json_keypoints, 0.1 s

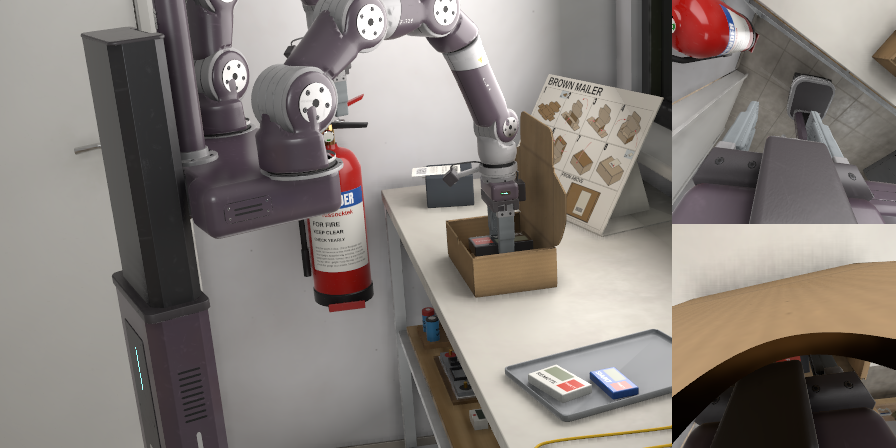R 486 -97 62, 0 0 -100, -35 -94 0, 58. L 354 317 286, 1 0 -100, 0 -100 0, 70. Base. Camera -494 -1555 676, 39 87 -30, 90 -43 -10
{"right": {"points": [486.0, -96.2, 182.0, 499.3, -60.3, 61.8, 472.2, -132.9, 62.1]}, "left": {"points": [353.0, 316.9, 406.1, 353.7, 271.9, 286.1, 354.0, 361.7, 286.1]}, "base": [0.0, 0.0, 0.000]}

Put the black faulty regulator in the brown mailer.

{"right": {"points": [485.5, -95.9, 153.0, 498.2, -62.7, 33.0, 473.3, -129.7, 33.0]}, "left": {"points": [353.3, 316.8, 406.0, 353.9, 271.9, 286.0, 354.2, 361.7, 286.0]}, "base": [0.0, 0.1, 0.000]}
